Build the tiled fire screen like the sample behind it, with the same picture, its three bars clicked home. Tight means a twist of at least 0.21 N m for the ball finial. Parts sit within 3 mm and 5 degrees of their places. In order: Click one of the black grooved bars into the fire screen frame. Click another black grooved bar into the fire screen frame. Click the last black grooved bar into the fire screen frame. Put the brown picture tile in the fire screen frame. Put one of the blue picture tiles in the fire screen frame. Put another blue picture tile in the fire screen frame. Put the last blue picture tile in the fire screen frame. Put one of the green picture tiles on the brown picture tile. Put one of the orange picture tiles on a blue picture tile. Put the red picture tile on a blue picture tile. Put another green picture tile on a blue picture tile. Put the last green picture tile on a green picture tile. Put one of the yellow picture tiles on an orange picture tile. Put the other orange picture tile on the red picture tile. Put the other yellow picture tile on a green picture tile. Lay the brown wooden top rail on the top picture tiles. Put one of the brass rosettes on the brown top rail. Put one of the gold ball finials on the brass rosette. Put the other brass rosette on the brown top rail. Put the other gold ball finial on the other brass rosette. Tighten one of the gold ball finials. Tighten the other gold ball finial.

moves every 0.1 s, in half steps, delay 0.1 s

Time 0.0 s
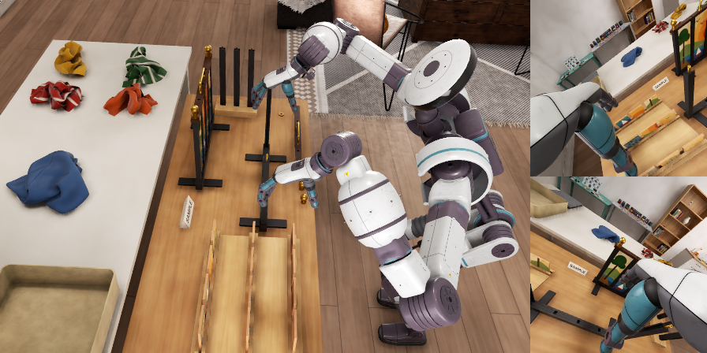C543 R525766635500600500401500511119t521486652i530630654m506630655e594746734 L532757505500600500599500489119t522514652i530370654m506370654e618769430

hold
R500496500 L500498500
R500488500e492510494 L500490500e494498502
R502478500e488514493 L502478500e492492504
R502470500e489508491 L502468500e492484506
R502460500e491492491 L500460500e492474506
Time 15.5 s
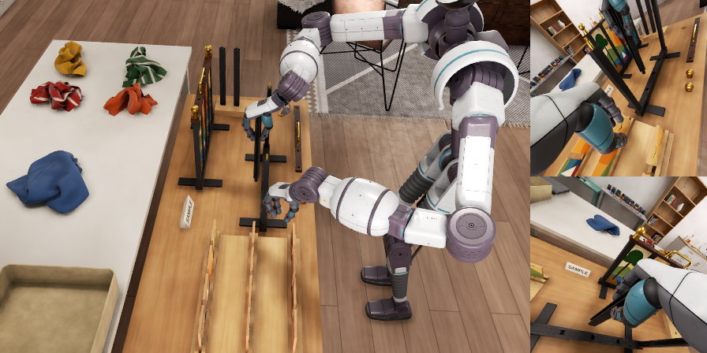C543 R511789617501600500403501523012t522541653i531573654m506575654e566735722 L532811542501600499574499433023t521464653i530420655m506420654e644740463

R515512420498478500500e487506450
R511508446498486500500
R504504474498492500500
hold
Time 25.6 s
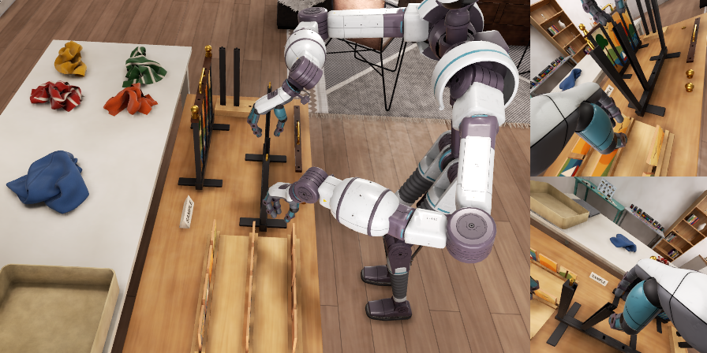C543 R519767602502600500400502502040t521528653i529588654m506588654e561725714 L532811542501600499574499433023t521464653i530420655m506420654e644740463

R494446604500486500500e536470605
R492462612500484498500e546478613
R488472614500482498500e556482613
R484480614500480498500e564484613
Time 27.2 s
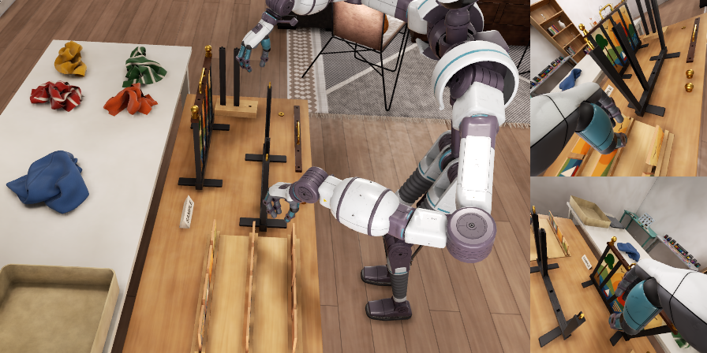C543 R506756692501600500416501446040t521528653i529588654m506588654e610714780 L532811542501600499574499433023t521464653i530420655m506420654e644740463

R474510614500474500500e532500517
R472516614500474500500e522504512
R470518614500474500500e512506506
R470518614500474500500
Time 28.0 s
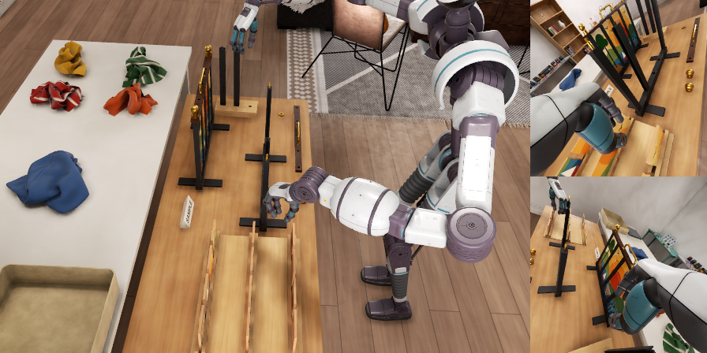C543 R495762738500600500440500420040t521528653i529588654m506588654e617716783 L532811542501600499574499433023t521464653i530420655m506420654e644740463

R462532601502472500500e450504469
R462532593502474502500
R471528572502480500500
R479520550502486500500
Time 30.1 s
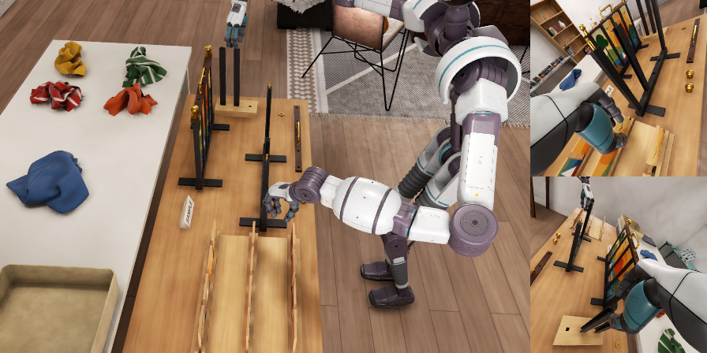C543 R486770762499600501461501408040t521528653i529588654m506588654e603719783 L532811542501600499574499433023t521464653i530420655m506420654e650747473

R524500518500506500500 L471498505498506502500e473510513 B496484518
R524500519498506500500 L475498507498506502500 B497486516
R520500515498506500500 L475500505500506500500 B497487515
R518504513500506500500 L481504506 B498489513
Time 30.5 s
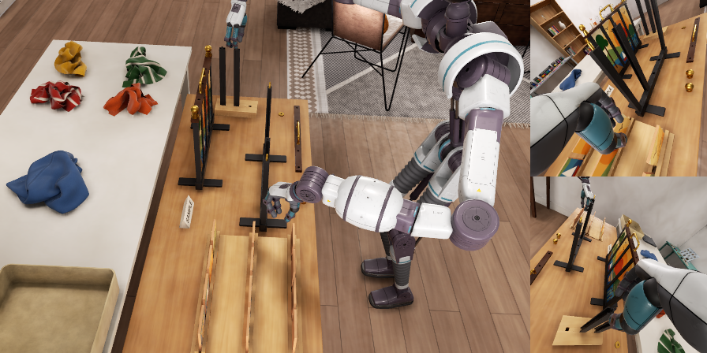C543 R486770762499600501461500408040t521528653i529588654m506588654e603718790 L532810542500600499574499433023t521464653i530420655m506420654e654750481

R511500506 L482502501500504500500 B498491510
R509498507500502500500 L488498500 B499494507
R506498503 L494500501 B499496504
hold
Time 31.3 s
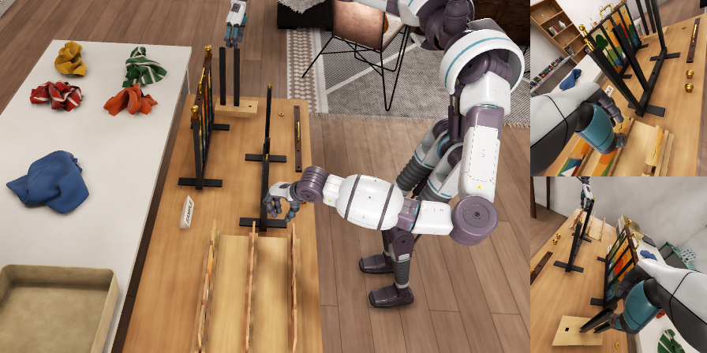C543 R486770762499600500461500408040t521528653i529588654m506588654e603718794 L532811542500600499574499433023t521464653i530420655m506420654e656752486

L500500500
hold
hold
hold
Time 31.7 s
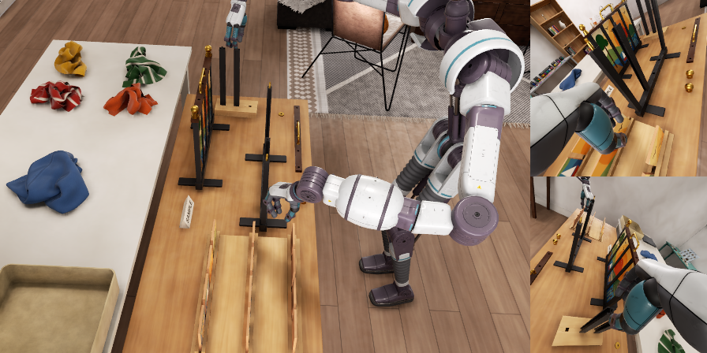C543 R486770762499600500461500408040t521528653i529588654m506588654e603718794 L532811542500600499574499433023t521464653i530420655m506420654e656752486

R500498500 L500498500
R500496500 L500496500
R500494500e501508506 Le499506494
Re500518510 L498496500e498514489
Re498528512 Le496522487
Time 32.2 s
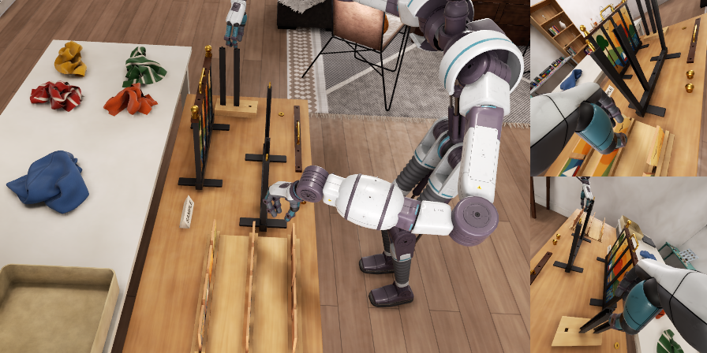C543 R486770762499600500461500408040t521528653i529588654m506588654e603718795 L532810542500600499575499433023t521464653i530420655m506420654e656752486

Re498526512 Le496520485
Re498530512 L500494500e496522485
Re496536510 Le496528485
Re496538510 Le494530485
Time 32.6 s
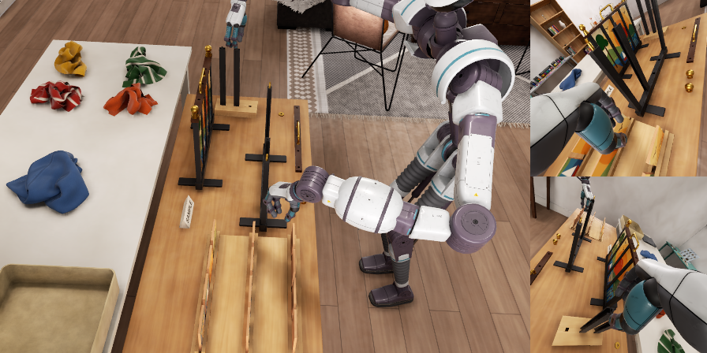C543 R486770762500600501461500408040t521528653i529588654m506588654e602724797 L532811542501600499575499433023t521464653i530420655m506420654e655757483

Re495538507 L498496500e494530487
R498500500e493538505 L500500500e494530489
Re493536503 Le493528491
R500500500e493532503 L500502500e495526491
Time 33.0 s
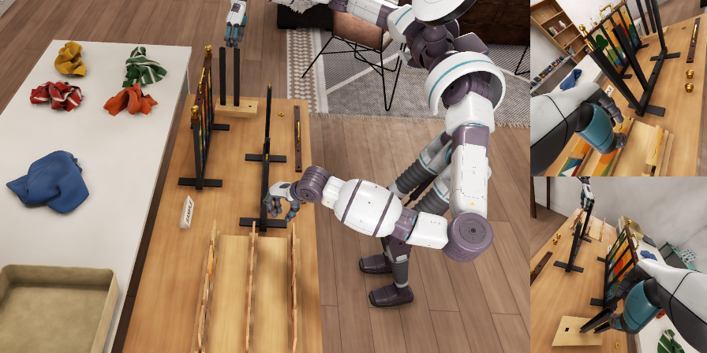C543 R486770762499600501461500408040t521528653i529588654m506588654e601732798 L532810542500600499575499433023t521464653i530420655m506420654e654763480

Re495528503 Le495524493
R500502502e496522501 L502502500e497520495
R500502500e496516499 Le496514497
R500504500e496512499 L500504500
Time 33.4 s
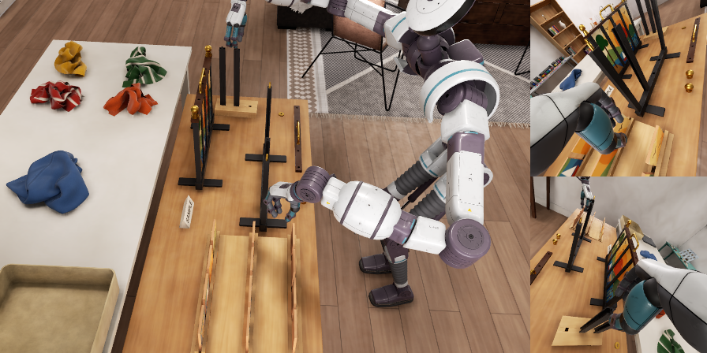C543 R486770763499600500461500408040t521528653i529588654m506588654e600737799 L532811542500600499575499433023t521464653i530420655m506420654e653768479

Re498504500
L500502500
hold
hold
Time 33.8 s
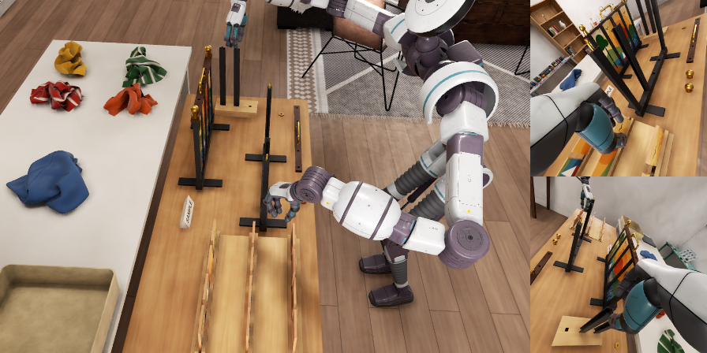C543 R486770762499600500461500408040t521528653i529588654m506588654e600739799 L532811542500600499575499433023t521464653i530420655m506420654e652769479

hold
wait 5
R500518500500492500500
R500538500500484500500
R500566500500474500500
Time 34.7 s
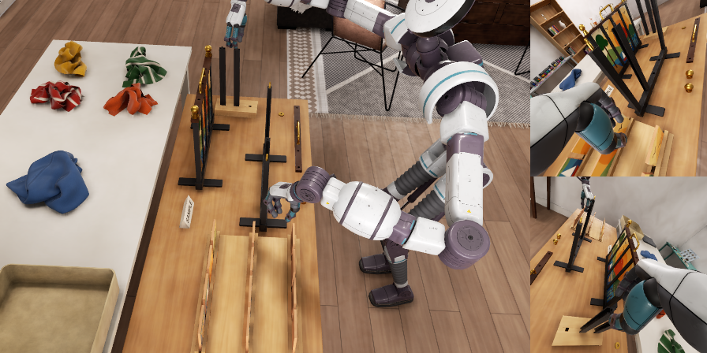C543 R486771762499600500462500407040t521528653i529588654m506588654e600739799 L532811542500600499575499433023t521464653i530420655m506420654e652769479

R500580502500468498500
R502594502502464498500
R502596502502466498500t500502500m500499500
R502588500502476500500t500505500i500497500m500495500e482524485
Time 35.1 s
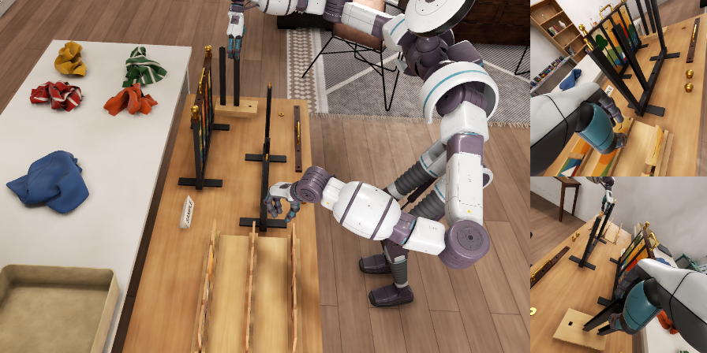C543 R486786763500600501482501402040t521528653i529588654m506588654e595744795 L532811542500600499575499433023t521464653i530420655m506420654e652769479

R500574500500488500500e491518490
R500556500t500504500i500497500m500496500
R500542500i500497500m500498500
R500522500i500499500
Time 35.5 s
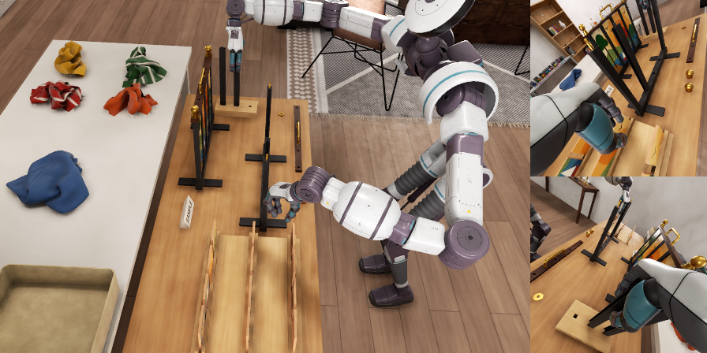C543 R486802763500600501494501400032t521532653i529585654m506583654e593749793 L532811542500600499575499433023t521464653i530420655m506420654e652769479

Rt501509498i500495499m500497499
Rt500501500i500499500m500499500
Rt500502500i500499500m500499500
Rt501508498i500495499m500497499
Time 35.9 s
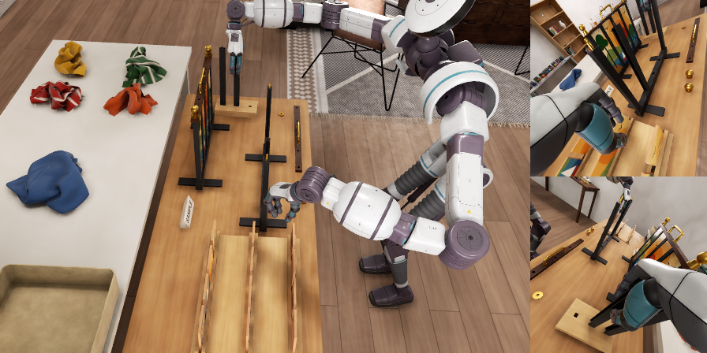C543 R486804763500600501493501400023t522537652i529581654m506581654e593750793 L532811542500600499575499433023t521464653i530420655m506420654e652769479

Rt502520494i500488497m500493498
Rt502524492i500485496m500492497
Rm500494498
Rt502522493i500490497m500494499
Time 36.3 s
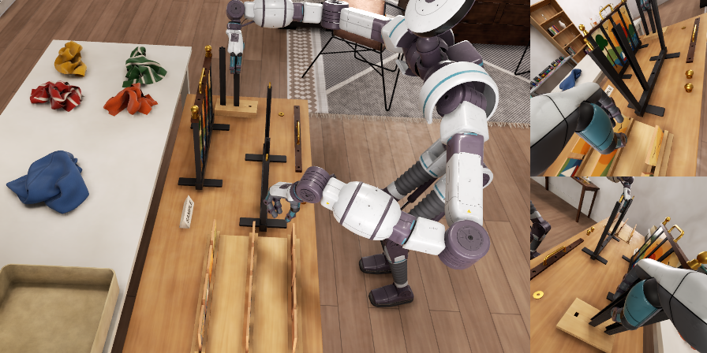C543 R486804763500600502493502400014t522541651i529575652m506576652e593750793 L532811542500600499575499433023t521464653i530420655m506420654e652769479

Ri500489497
Rt503523492i500488496m500493498
Rt503524492
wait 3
R500482500
R500462498500500500500
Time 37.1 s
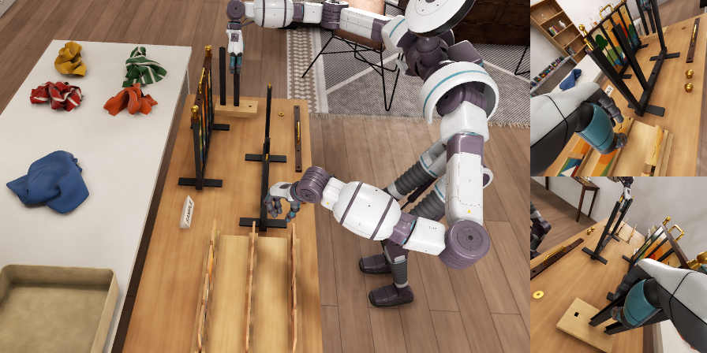C543 R486804763499600502493502400012t522542652i530574653m506575653e593750793 L532811542500600499575499433023t521464653i530420655m506420654e652769479

R501446496
R502446490500502500500
R505452470500510500500
R507460444500518500500e518484515
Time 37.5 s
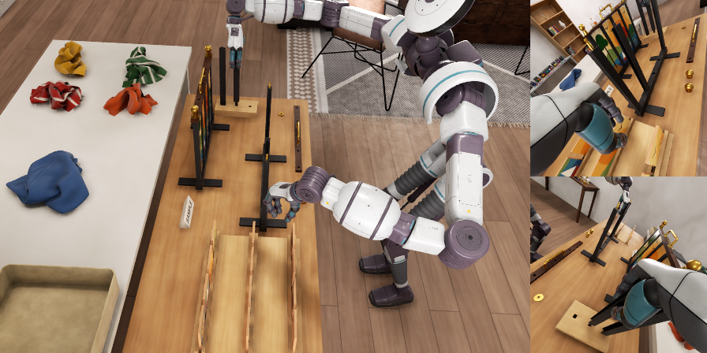C543 R486796762499600502493502400012t522542652i530575653m505576653e593748794 L532811542500600499575499433023t521464653i530420655m506420654e652769479

R512466415500526500500e525486518
R513470397498534500500e525488518
R515478385498538502500
R515486385500540502500
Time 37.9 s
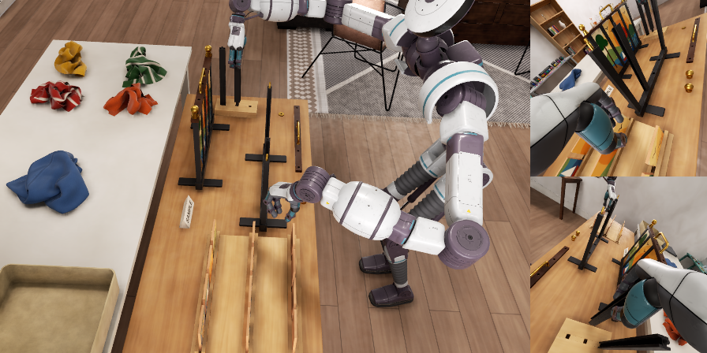C543 R488789747500600503476503403012t522542652i530575653m505576653e597745796 L532811542500600499575499433023t521464653i530420655m506420654e652769479

R516488383498540502500
R516490381498540502500
R516492381498540502500e491496494
R516494381498540502500e482496489
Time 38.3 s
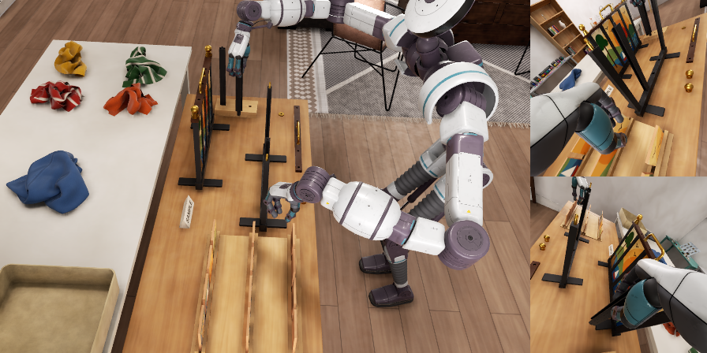C543 R491787724500600503451503413012t522542652i530575653m505576653e599745798 L532811542500600499575499433023t521464653i530420655m506420654e652769479

R516494381498542502500
R516498381500542500500
R516496381500540502500
R518498381500540502500
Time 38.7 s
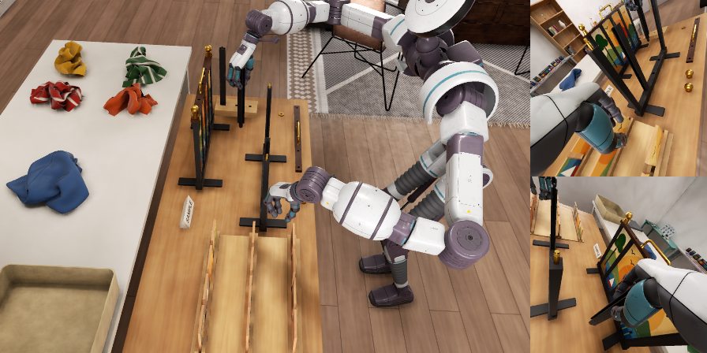C543 R494786701501600502428502431012t522542652i530575653m505576653e593745794 L532811542500600499575499433023t521464653i530420655m506420654e652769479

R520500384500540502500e440514449
R522498384500540500500e433516440
R526500385500540500500e428518431
R528504383500538500500e426522421
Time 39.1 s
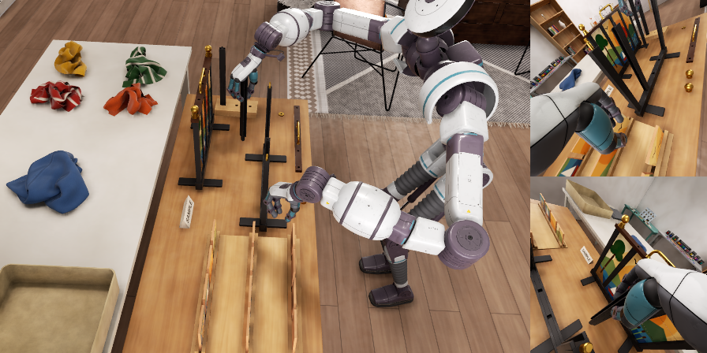C543 R497786678501600502412502453012t522542652i530575653m505576653e581748784 L532811542500600499575499433023t521464653i530420655m506420654e652769479

R531508386500536502500e426522410
R533508386500536502500e427522403
R539510389500536500500e429524395
R541512389502534500500e432524387
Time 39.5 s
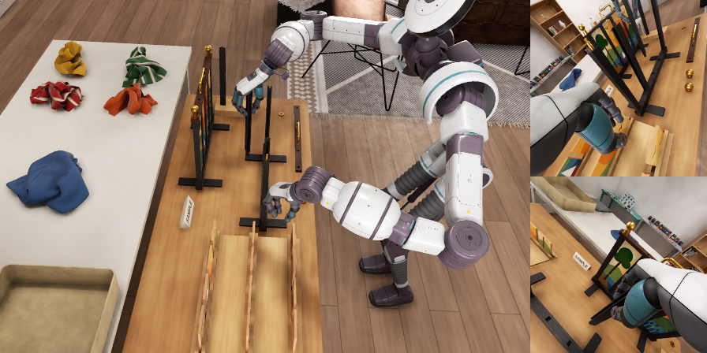C543 R503787655501600501403501477012t522542652i530575653m505576653e566753767 L532811542501600499575499433023t521464653i530420655m506420654e652769479

R544514394502532500500e440524386
R545516402502528500500e450522390
R537514425500520500500e464518413
R527512450500514500500
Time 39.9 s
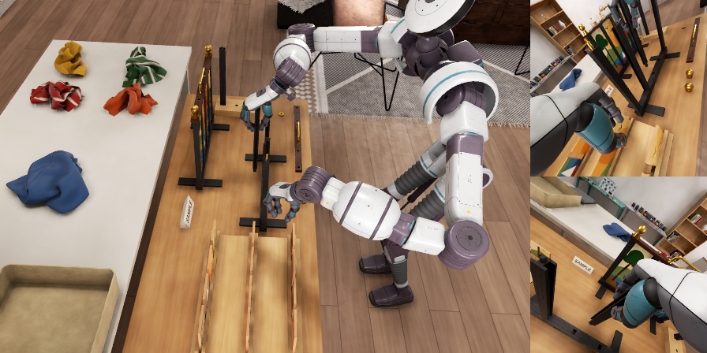C543 R511790633501600501400501500012t522542652i530575653m505576653e554758745 L532811542501600499575499433023t521464653i530420655m506420654e652769479

R514504478
hold
hold
hold
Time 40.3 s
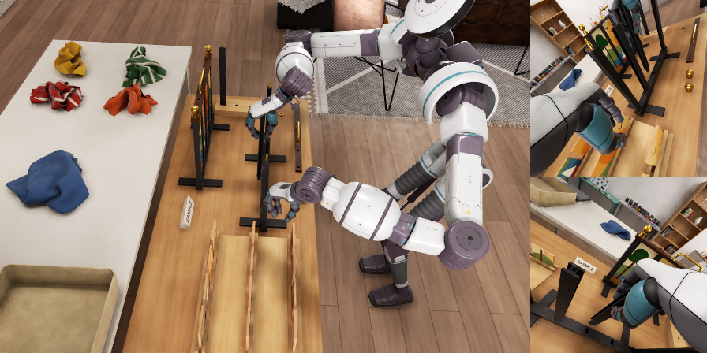C543 R514792627501600500400501506012t522542652i530575653m505576653e551760737 L532811542500600499575499433023t521464653i530420655m506420654e652769479

hold
hold
hold
hold
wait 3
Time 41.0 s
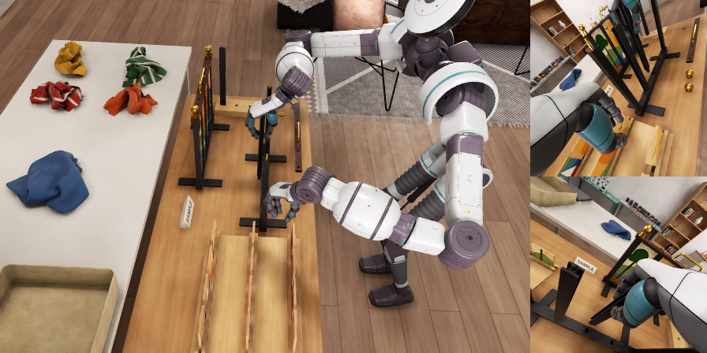C543 R514792627501600500400501506012t522542652i530575653m505576653e551760738 L532811542500600499575499433023t521464653i530420655m506420654e652769479

hold
R512502500
R524504500
R533504499
R531502499
R518502499
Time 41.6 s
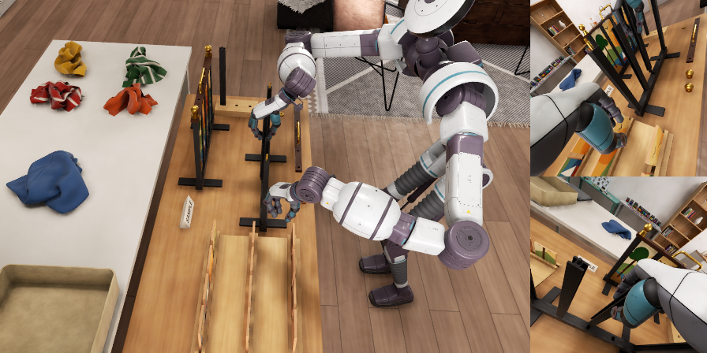C543 R518793627501600500400501506012t522542652i530575653m505576653e552761738 L532811542500600499575499433023t521464653i530420655m506420654e652769479

hold
hold
hold
hold
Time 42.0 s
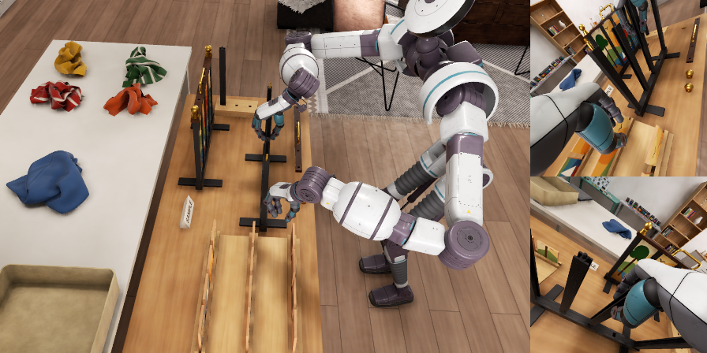C543 R520793627501600500400501506012t522542652i530575653m505576653e552762738 L532811542500600499575499433023t521464653i530420655m506420654e652769479

R502500500
R502502498
R502504498
R500504500
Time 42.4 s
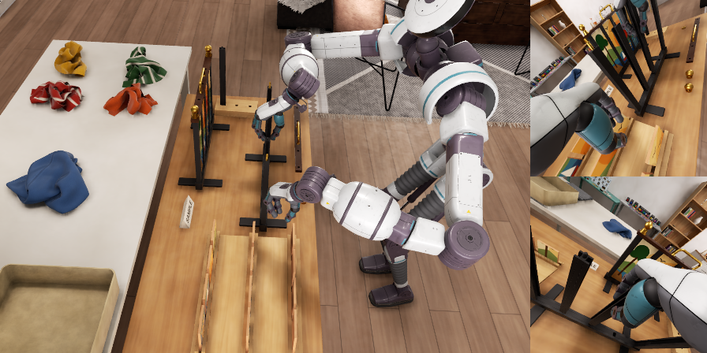C543 R521793627501600500400501506012t522542652i530575653m505576653e552762737 L532811542500600499575499433023t521464653i530420655m506420654e652769479

R500506500
R500506500
R500508500
R500510500
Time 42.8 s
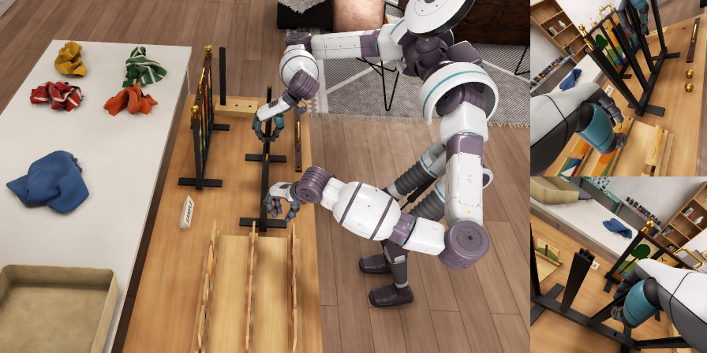C543 R521795627501600500400501506012t522543652i530575653m505576653e552763737 L532811542500600499575499433023t521464653i530420655m506420654e652769479

hold
hold
hold
R498514502500500498500e501498504
R494528501501498496500
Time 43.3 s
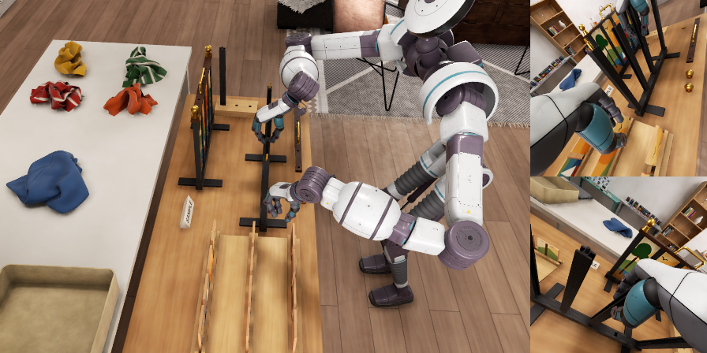C543 R520796627501600500400501506012t522543652i530575653m505576653e552764738 L532811542500600499575499433023t521464653i530420655m506420654e652769479

R493534503
R498530502
R502532502
R502540502
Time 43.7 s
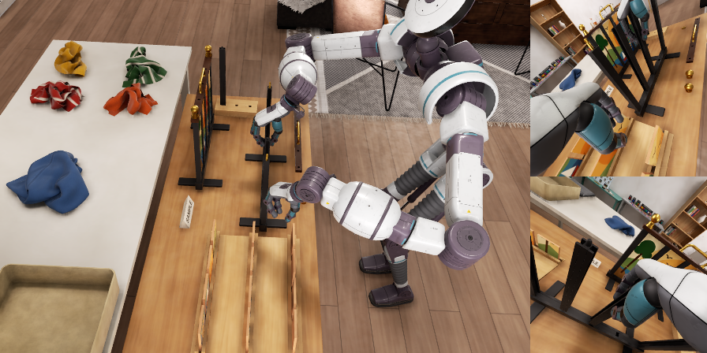C543 R520800627502600500400502505012t522542652i530575653m505575653e553765738 L532811542500600499575499433023t521464653i530420655m506420654e652769479

R500542502
hold
hold
hold
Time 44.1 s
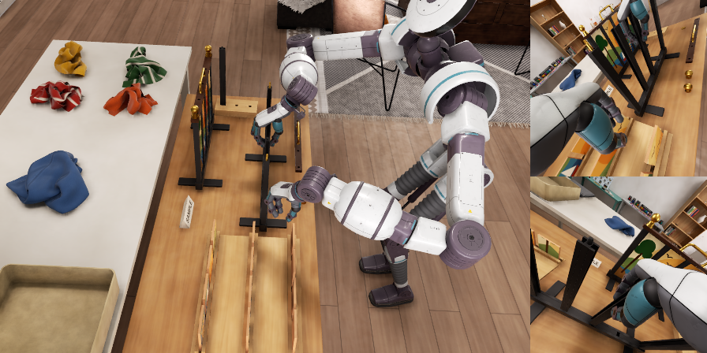C543 R520801627502600500400502505012t522542652i530574653m505575653e554766738 L533811542500600499575499433023t521464653i530420655m506420654e652769479

hold
R500526502
R500512502
R500500500
R500490500e498490502
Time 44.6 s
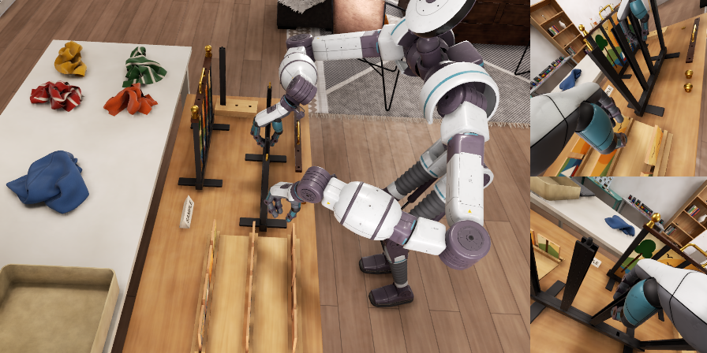C543 R520801627503600500400503505012t522542652i530574653m505575653e553766738 L533811542500600499575499433023t521464653i530420655m506420654e652769479

R502490500e498488502
hold
hold
R500492500
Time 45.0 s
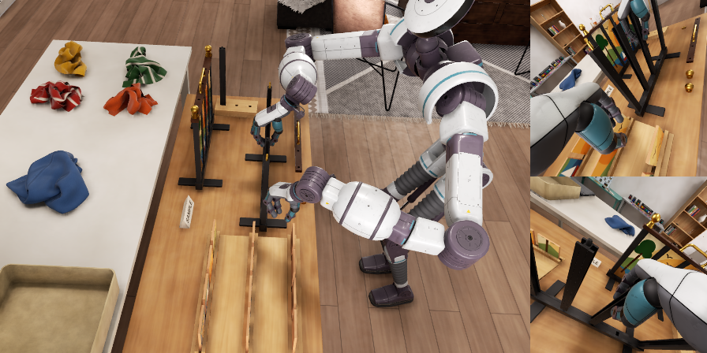C543 R520800627503600501400503505013t522543652i530575653m505576654e553765738 L532811542500600499575499433023t521464653i530420655m506420654e652769479

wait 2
R502496500t501512496i500494498m500496498
R502500500t500501500i500499500m500499500
Rt500499500i500501500m500501500
R502496500t500501500
R502478500t500501500
R502454500t500500499
R500420500t500496500i500503500m500504500e481452491
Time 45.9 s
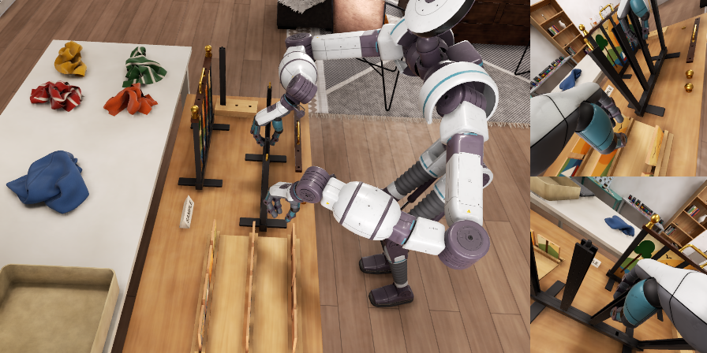C543 R520799627503600501400503505016t522541653i530577653m505578654e553764738 L532811542500600499575499433023t521464653i530420655m506420654e652769479

R500398498t500489500i500510501m500509500e472406495
R500388498t500487500i500515501m500511500e471364501
R502396502t500491500i500509500m500507500e481352507
R500414514i500503500e495390517
